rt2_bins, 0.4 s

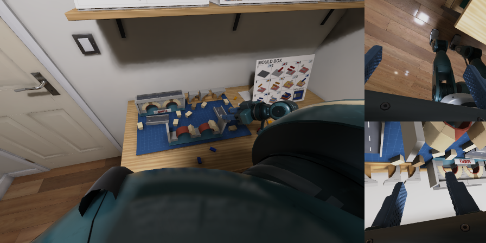R 352 -402 997, 72 21 -66, -28 96 0, 53. L 300 301 1193, 0 0 -100, 0 -100 0, 110. Base. Head -26 50. Camera 98 -34 1409, 57 -28 -77, -44 -90 0

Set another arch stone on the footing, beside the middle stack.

0 110 82 84 135 105 47 132 128 128 128 128 128 128 0 128 128 128 128 128
